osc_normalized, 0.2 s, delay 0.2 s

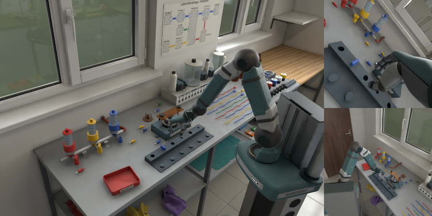R 340 -368 119, -2 -3 -100, 62 -78 1, 43, tips 15 18 124, 21 76 125, 4 76 125. Base. Camera 800 749 1025, -27 -81 -53, -96 28 5

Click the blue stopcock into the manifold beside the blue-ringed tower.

[0.055, 0.014, -0.016, -0.105, 0.057, 0.170, 0.00, 0.000, 0.000, 0.000, 0.000, 0.000, 0.000, 0.000, 0.000, 0.000, 0.000, 0.000, 0.000]
